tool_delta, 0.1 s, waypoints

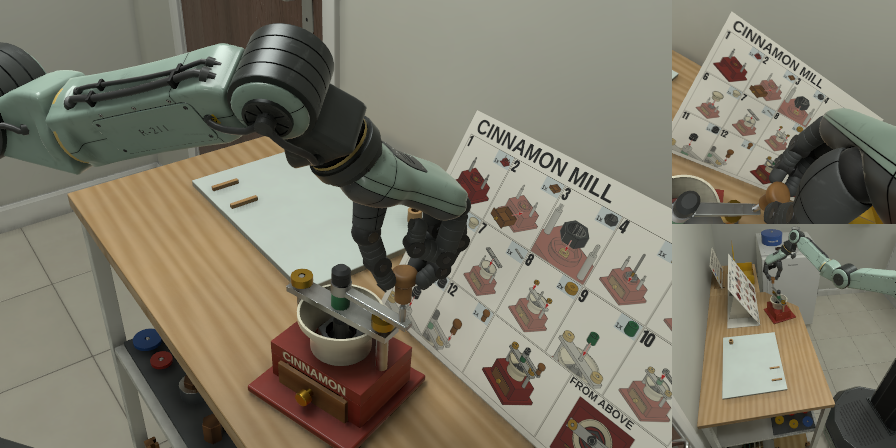R 68 449 592, 1 100 -1, 94 -1 35, 18, tips 20 36 149, 31 74 150, 8 72 150, -14 52 68. Base. Camera 668, 0 55 83, 100 0 0

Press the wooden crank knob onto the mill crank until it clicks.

R499501504500501500486t501514496i499493498m500494497r499499500 B500500500
